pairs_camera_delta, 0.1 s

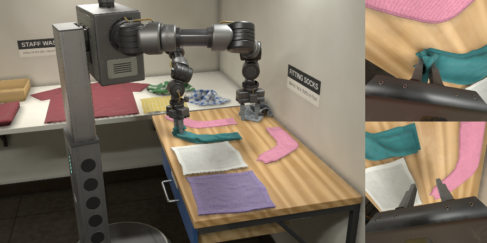R 286 -20 1833, 3 93 37, 98 -10 16, 50. L -16 44 2045, 7 94 34, 71 19 -68, 16. Base. Camera 1608, -3 -93 -37

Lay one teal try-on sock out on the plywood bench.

R: position x=+1 y=+0 z=+0 | L: position x=+3 y=+4 z=-1 grip=-7 | base forward=+0 left=+0 turn_left=+0.0
